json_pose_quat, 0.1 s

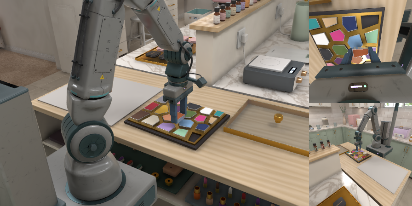R 409 -56 59, 0 0 -100, -100 1 0, 49. Camera -382 -544 609, 71 53 -47, 57 -82 -5
{"arm": {"position": [0.409, -0.056, 0.059], "rotation": [0.000, -0.705, 0.710, 0.002], "gripper": 0.049}}

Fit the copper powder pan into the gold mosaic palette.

{"arm": {"position": [0.388, -0.106, 0.056], "rotation": [-0.004, -0.714, 0.700, -0.002], "gripper": 0.039}}
